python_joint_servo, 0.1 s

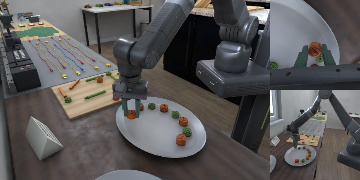R joints -32 55 77 0 48 -38, 567 236 58, -1 0 -100, 94 -34 0, 31. Torso joints 452. Camera 631 793 461, -12 -87 -49, -99 15 -2
arm.servo_j([-0.552, 0.955, 1.353, 0.000, 0.840, -0.668])
arm.gripper.move(0.031)
torso.move(0.452)

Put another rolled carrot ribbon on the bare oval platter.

arm.servo_j([-0.555, 0.996, 1.349, 0.004, 0.799, -0.667])
arm.gripper.move(0.029)
